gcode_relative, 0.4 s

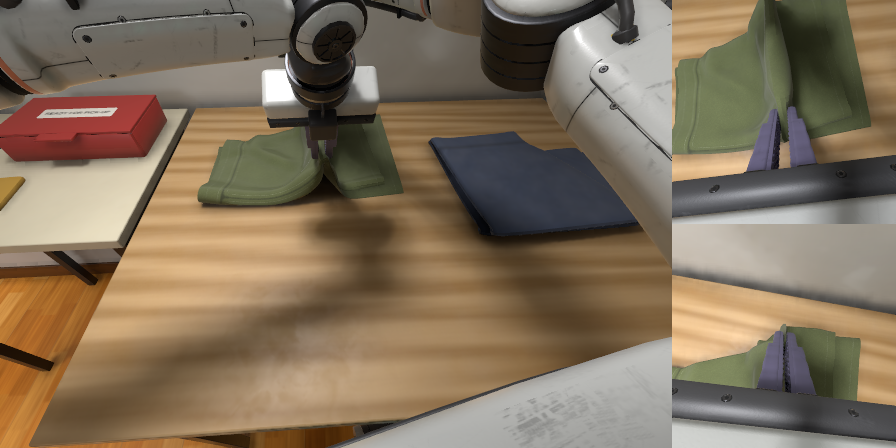R 754 -153 873, 49 -10 -87, -19 -98 0, 4. L 539 -109 873, 49 -10 -86, -19 -98 0, 11. Base. Head -16 50. Camera 144 -21 1161, 62 -18 -77, -27 -96 0

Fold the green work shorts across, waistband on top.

T1 G91 G1 X-0.4 Y0.0 Z-17.9 A0.0 B0.0 C0.0 S0.0
T2 G91 G1 X0.0 Y-0.2 Z-17.9 A0.0 B0.0 C0.0 S6.0
